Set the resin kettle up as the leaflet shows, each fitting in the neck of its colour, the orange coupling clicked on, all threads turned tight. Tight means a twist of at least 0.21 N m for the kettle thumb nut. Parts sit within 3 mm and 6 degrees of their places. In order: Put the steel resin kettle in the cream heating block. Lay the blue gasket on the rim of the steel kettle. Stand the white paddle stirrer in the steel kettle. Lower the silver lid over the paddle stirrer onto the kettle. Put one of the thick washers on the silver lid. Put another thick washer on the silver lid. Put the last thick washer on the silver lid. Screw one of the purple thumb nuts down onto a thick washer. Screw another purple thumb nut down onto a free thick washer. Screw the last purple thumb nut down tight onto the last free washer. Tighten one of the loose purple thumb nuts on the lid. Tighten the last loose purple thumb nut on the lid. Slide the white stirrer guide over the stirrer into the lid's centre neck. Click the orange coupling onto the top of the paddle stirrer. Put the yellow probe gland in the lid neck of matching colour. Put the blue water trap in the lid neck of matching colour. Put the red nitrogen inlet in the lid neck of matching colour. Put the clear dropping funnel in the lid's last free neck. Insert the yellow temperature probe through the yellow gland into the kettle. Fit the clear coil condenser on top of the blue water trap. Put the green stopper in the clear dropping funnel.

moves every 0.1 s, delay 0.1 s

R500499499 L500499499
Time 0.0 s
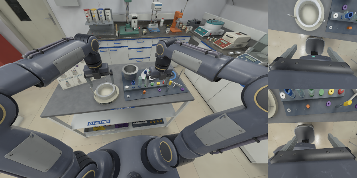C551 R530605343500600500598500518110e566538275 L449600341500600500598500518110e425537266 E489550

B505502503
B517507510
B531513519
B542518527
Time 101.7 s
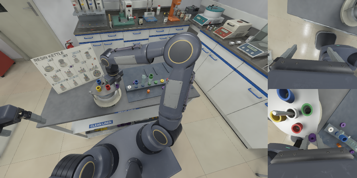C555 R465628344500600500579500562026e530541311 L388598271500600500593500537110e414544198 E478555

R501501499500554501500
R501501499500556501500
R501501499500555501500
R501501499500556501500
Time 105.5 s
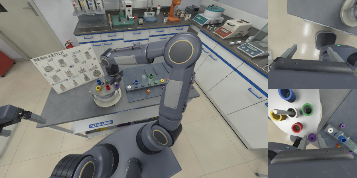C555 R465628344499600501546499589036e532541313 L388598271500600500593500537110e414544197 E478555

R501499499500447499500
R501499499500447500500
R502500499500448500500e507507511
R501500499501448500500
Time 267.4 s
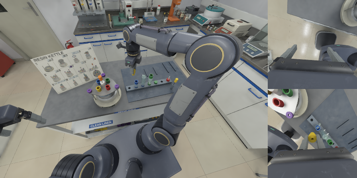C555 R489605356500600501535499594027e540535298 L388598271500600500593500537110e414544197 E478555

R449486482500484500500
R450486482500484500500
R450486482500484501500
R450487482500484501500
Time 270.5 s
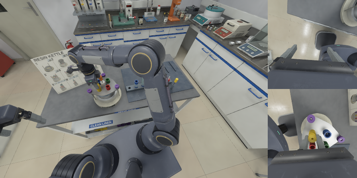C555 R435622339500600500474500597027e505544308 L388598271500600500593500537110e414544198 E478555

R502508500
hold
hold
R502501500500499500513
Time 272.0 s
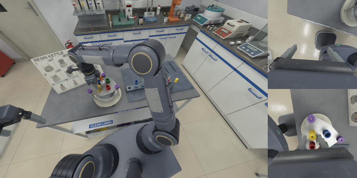C555 R435616339500600500473500596040e506543307 L388598271500600500593500537110e414544197 E478555

R506456501
R511469503500502500500
R524487509500504500500
R537502514500507500500
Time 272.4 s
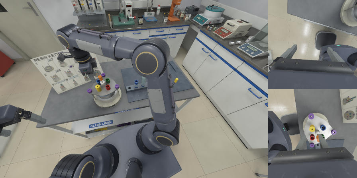C555 R438600340500600500475499597044e511541305 L388598271500600500593500537110e414544198 E478555

R545514518500509500500
R546520518500510500500
R546523518500510500500e526494496
R545525518500509500500
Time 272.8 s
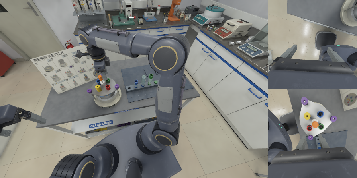C555 R457607348500600500489500599044e523538304 L388598271500600500593500537110e414544197 E478555

R545526518500509500500
R545525517500509500500
R546526518500509500500
R546526518500509500500
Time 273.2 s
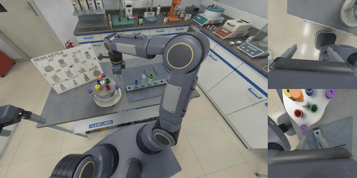C555 R476618355499600500502500600044e532537304 L388598271500600500593500537110e414544198 E478555

R544526518500509500500
R544525517501509500500
R537521514501508500500
R529516510500506499500
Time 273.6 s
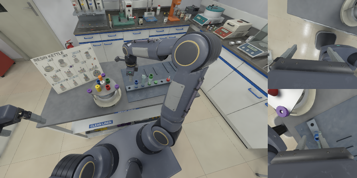C555 R495629363499600500516500599044e538538306 L388598271500600500593500537110e414544197 E478555

R516509505
R506503501500501500500
hold
hold
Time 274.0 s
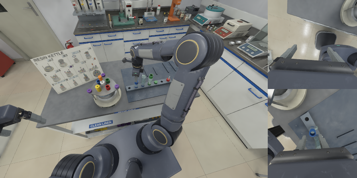C555 R501633365500600500520500598044e538538306 L388598271500600500593500537110e414544197 E478555

hold
hold
R500499499
R499499499
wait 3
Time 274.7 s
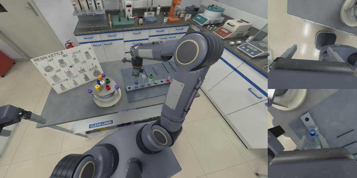C555 R500633365500600500520500598044e538538307 L388598271500600500593500537110e414544197 E478555

R501513500
R500526500500499500500
R500529500
R501524500
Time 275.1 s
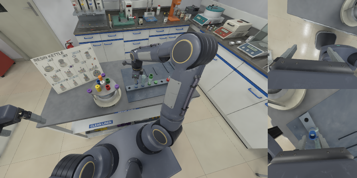C555 R500642365500600500519500598044e536540310 L388598271500600500593500537110e414544197 E478555

R501514500
R501504499
hold
R501499499500500500460
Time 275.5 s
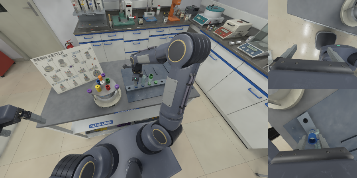C555 R500645366500600500519500598044e535541312 L388598271500600500593500537110e414544197 E478555

R501499499500500500460
R500499499500500500460
hold
R501499499500500500462
hold
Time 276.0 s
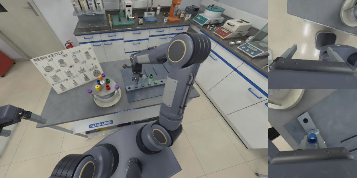C555 R500645366500600500519500598027e535541312 L388598271500600500593500537110e414544197 E478555

hold
hold
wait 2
R500488500
R500476499
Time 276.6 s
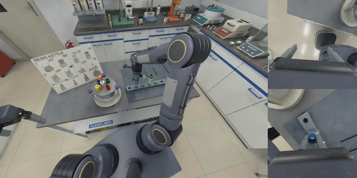C555 R500644366500600500519500598027e535541311 L388598271500600500593500537110e414544197 E478555

R499469499
R496469499
R487469497
R478470495
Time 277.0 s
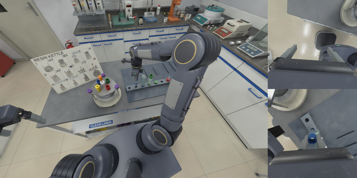C555 R498631365500600500519500598027e537538307 L388598271500600500593500537110e414544197 E478555

R468469494500501500500
R462469494
R460469493
R459468492
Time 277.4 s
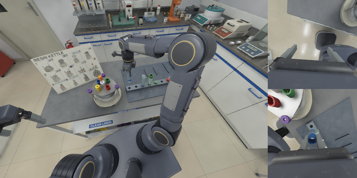C555 R482617363500600500520500598027e532538306 L388598271500600500593500537110e414544197 E478555

R460468493500501500500
R459468493e473502501
R459468493
R460468493
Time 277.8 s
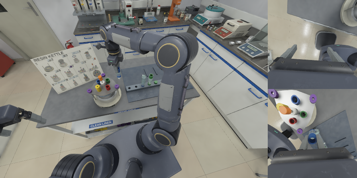C555 R464604361500600500521500598027e521539307 L388599271500600500593500537110e414544197 E478555

R460468493500501501500
R460470493
R459475493
R459484493
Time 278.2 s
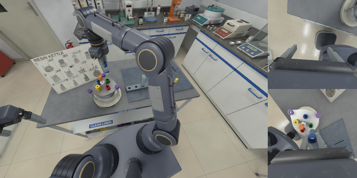C555 R446591358500600500522500598027e507544310 L388599271500600500593500537110e414544197 E478555

R460502493500501500500
R463518494
R471524495
R480521497
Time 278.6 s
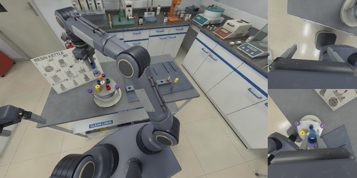C555 R430596356500600500523500597027e493552311 L388599271500600500593500537110e415544197 E478555

R490513498
R498504499
hold
hold
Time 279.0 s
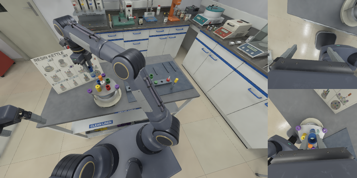C555 R427600355500600500523500597027e491554312 L388599271500600500593500537110e414544197 E478555

hold
hold
R502499500
R503499500
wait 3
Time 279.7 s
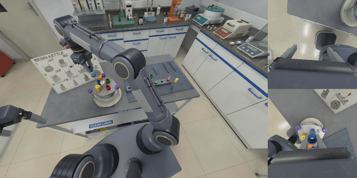C555 R428600355500600500523500597027e491554312 L388599271500600500593500537110e414544197 E478555

R509505497
R516511496
R515512496
R508511498
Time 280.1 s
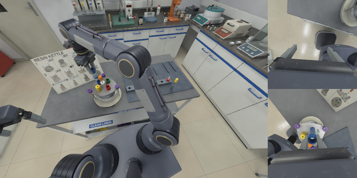C555 R432604354500600500523500597027e497550310 L388598271500600500593500537110e414544197 E478555

R503513499
R501515499
R501515499
R502512500
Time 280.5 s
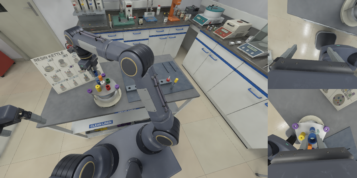C555 R432610354500600500523500597027e498549311 L388599271500600500593500537110e414544197 E478555

R502507500
hold
R501501499500501500500
hold
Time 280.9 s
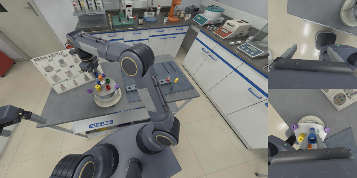C555 R432612354500600500523500597027e498549311 L388599271500600500593500537110e414544197 E478555

hold
R502501499500500500513
hold
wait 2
R501501500
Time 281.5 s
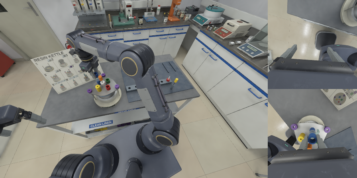C555 R432612354500600500523500597040e498549311 L388599271500600500593500537110e414544197 E478555

hold
hold
hold
R501485499
R502471499500500500504
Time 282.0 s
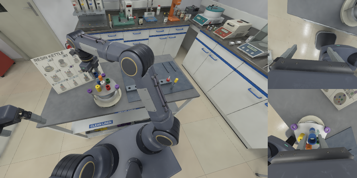C555 R432612354500600500523500597040e498549311 L388599271500600500593500537110e414544197 E478555

R507467500
R514473502500502500500
R529488505500505500500
R542501508500507500500
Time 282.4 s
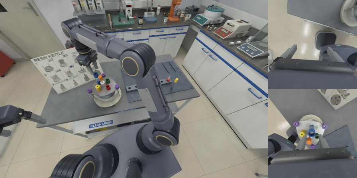C555 R436600355500600500525500597044e502546310 L388599271500600500593500537110e415544197 E478555

R551509510500508500500
R553511511500508500500
R555512511500509500500
R555512511500509500500
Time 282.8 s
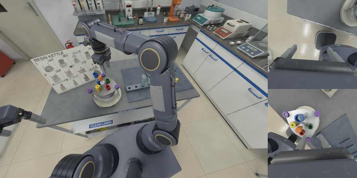C555 R458604359500600500537500593044e519540307 L388599271500600500593500537110e414544197 E478555

R553512511500509500500
R554513511500509500500
R554513511500508499500
R555512511500509499500
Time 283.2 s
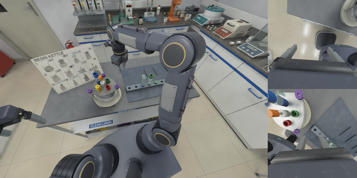C555 R481610364499600500549500587044e532537305 L388599271500600500593500537110e414544197 E478555

R554512511500509500500
R554512510500509500500
R554512510500509500500
R555513511501509500500
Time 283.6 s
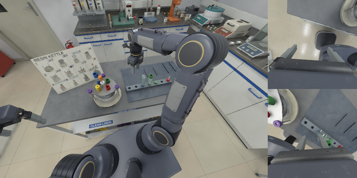C555 R504615369500600500560500580044e541537302 L388598271500600500593500537110e414544197 E478555

R555513511501508499500e510501497
R553512511500508499500
R554512511500509500500
R554513511500509500500
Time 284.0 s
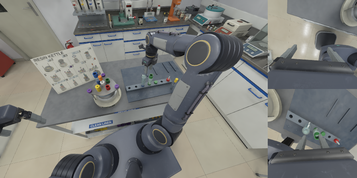C555 R527621374500600500570500571044e546537302 L388598271500600500593500537110e414544197 E478555

R553516510500509500500
R552519510500509500500
R549523510501508500500
R547526510501508499500
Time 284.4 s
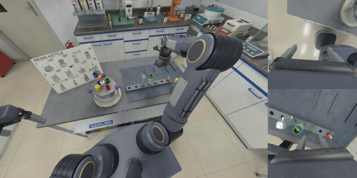C555 R550629379499600500579501561044e548540307 L388598271500600500593500537110e414544197 E478555

R547529510500508499500
R544530509500508500500
R535530506501506500500
R523525504501503499500
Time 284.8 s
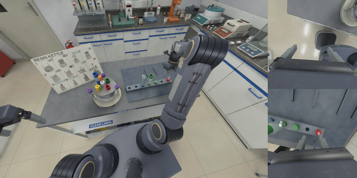C555 R569642383499600500586501551044e551547317 L388598271500600500593500537110e414544197 E478555

R511514501
R503504500
hold
hold
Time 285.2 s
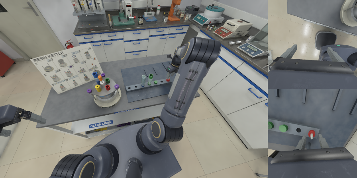C555 R573647384500600500586500550044e551548320 L388598271500600500593500537110e414544197 E478555

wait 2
R499499499
hold
R499499498
hold
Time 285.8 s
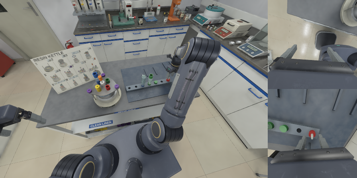C555 R573647383500600500586500550044e551548320 L388598271500600500593500537110e414544197 E478555

R500499499
R500501499
R500510498500501501500
R500520498
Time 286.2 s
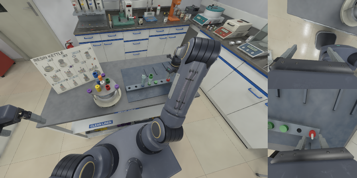C555 R573649383500600500587500550044e551549320 L388598271500600500593500537110e414544197 E478555

R500523499
R500521499
R499512498
hold
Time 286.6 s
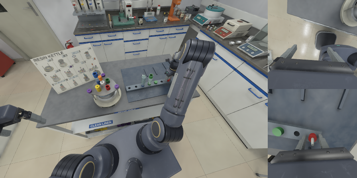C555 R573658383500600500587500550044e552552324 L388598271500600500593500537110e414544197 E478555

hold
R501499500500500500460
R501499500500500500460
R500499499500500500460
hold
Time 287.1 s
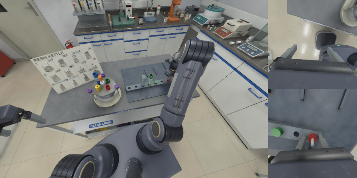C555 R573658383500600500587500550043e552552324 L388598271500600500593500537110e414544197 E478555

R500499499500500500464
hold
hold
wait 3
R500487499
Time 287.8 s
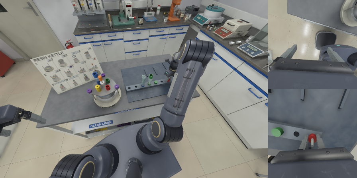C555 R573658383500600500587500550028e552552324 L388598271500600500593500537110e414544197 E478555

R500474499
R498466498
R494467496
R483467493500497500500
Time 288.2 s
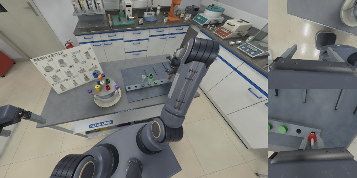C555 R572647383500600500587500549028e551547318 L388598271500600500593500537110e414544197 E478555

R471468490500495500500
R463468487500494500500
R459468485500493500500
R457467484500493500500
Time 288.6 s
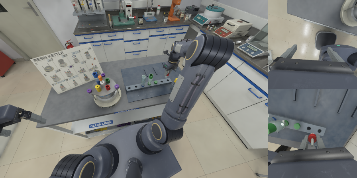C555 R559633379500600501583500556028e550540307 L388598271500600500593500537110e414544197 E478555

R456467484499493500500
R454470483499493501500
R452475483499493501500
R451481482500492500500
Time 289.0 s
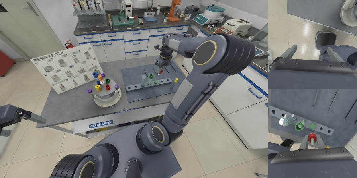C555 R539620372499600500577500564028e550537298 L388598271500600500593500537110e414544197 E478555

R450486482500491500500
R447488481500491500500
R448490482500491501500
R447490482500491501500
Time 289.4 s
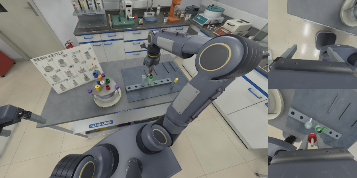C555 R517614365500600500568500574028e548536296 L388598271500600500593500537110e414544198 E478555

R448490481499492500500e483498503
R449489482499492500500
R447489481500491501500
R448490482500491501500
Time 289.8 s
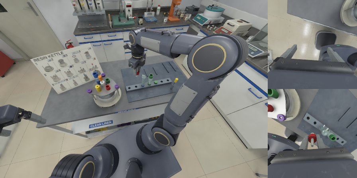C555 R495610357500600500558500582028e541535297 L388598271500600500593500537110e414544197 E478555

R449490482500492500500
R449490482500492500500
R448489481500492501500
R450490482500492501500
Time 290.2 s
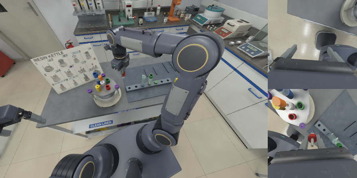C555 R472606350500600500547500588028e530536300 L388598271500600500593500537110e414544197 E478555

R450490482500491500500
R457491484500493500500
R468493488500495501500
R482496493500497501500
